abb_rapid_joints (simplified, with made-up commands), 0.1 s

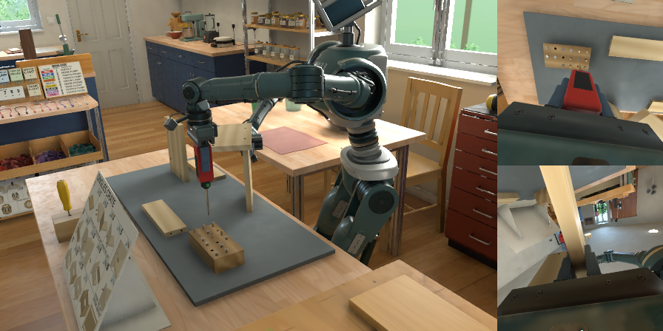R joints 57 44 -94 104 4 29 51, 376 25 190, 1 100 -2, -100 1 2, 18. L joints 118 56 -121 90 -75 83 51, 491 348 277, 0 0 -100, 37 -93 0, 42. Torso joints 440. Base. Camera 332 1534 737, 3 -93 -37, -100 -1 -5
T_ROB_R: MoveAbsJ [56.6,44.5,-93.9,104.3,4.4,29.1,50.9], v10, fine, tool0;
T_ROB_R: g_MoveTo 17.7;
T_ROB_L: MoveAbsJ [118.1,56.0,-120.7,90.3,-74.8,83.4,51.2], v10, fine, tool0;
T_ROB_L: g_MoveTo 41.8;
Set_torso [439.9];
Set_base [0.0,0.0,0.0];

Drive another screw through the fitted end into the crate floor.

T_ROB_R: MoveAbsJ [56.4,44.3,-93.9,104.2,4.2,29.2,50.7], v10, fine, tool0;
T_ROB_R: g_MoveTo 0.0;
T_ROB_L: MoveAbsJ [114.7,56.5,-121.3,89.1,-76.6,80.2,49.5], v300, fine, tool0;
T_ROB_L: g_MoveTo 31.9;
Set_base [0.1,-0.1,0.0];
